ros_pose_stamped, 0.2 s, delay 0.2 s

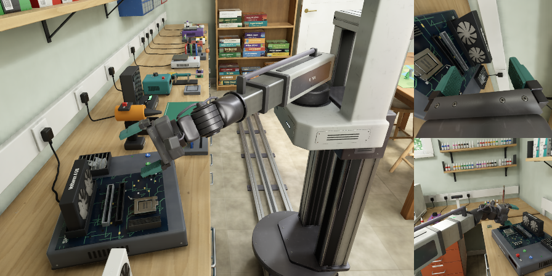R 605 412 198, 92 20 -32, 35 -12 93, 94. Camera 449 987 555, -2 -87 -49, -100 4 -3
pose: {position: {x: 0.6054, y: 0.4116, z: 0.1984}, orientation: {x: 0.567, y: 0.583, z: 0.486, w: 0.320}}
gripper: {position: 0.0935}

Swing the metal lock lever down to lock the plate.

finished: true
